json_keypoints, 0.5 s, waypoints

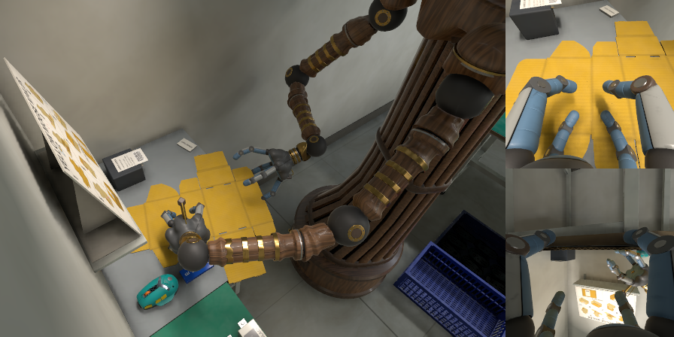R 598 74 850, 92 16 -37, 13 74 66, 160, tips 0 -90 179, 90 0 179, 0 90 179, -90 0 179. L 835 241 842, 13 -76 -64, -62 -57 54, 69, tips 0 45 179, 44 0 179, 0 -43 179, -44 0 179. Base. Camera 751 856 1808, -14 -65 -75, -99 14 6
{"right": {"points": [488.4, 54.8, 894.0, 586.3, 7.3, 790.7, 610.2, 141.3, 908.8], "thumb": [0.0, -90.2, 178.8], "index": [89.5, 0.0, 179.0], "middle": [0.0, 89.7, 179.1], "ring": [-89.7, 0.0, 179.1]}, "left": {"points": [819.3, 331.9, 918.6, 807.9, 216.0, 865.7, 862.7, 266.5, 817.6], "thumb": [0.0, 45.0, 178.9], "index": [44.4, 0.0, 178.7], "middle": [0.0, -43.3, 178.7], "ring": [-43.6, 0.5, 178.9]}, "base": [0.0, 0.0, 0.000]}

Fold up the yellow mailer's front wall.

{"right": {"points": [529.4, 62.5, 1010.8, 610.0, 12.3, 894.8, 651.7, 148.9, 1004.0], "thumb": [0.0, -89.4, 179.4], "index": [89.4, 0.0, 179.2], "middle": [0.0, 89.6, 179.3], "ring": [-90.0, 0.0, 179.1]}, "left": {"points": [818.8, 331.5, 911.8, 803.4, 211.9, 862.6, 865.8, 269.2, 807.5], "thumb": [0.0, 45.2, 178.9], "index": [44.3, 0.0, 179.1], "middle": [-4.0, -55.7, 181.6], "ring": [-53.6, -6.6, 180.9]}, "base": [-0.1, 0.0, 0.000]}
